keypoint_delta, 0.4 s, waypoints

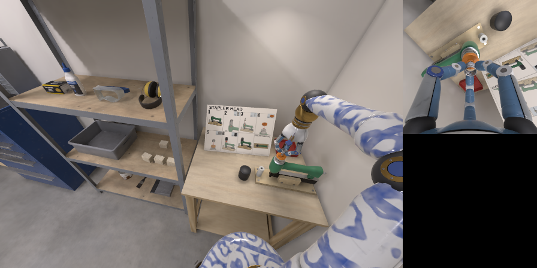R 379 493 437, 0 100 0, -31 0 95, 20, tips 0 -17 146, 17 10 146, -16 9 146. Head 18 42. Camera 732, 0 67 74, 100 0 0

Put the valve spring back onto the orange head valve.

R500515500495500515505500487t500506498i492495496m508496496
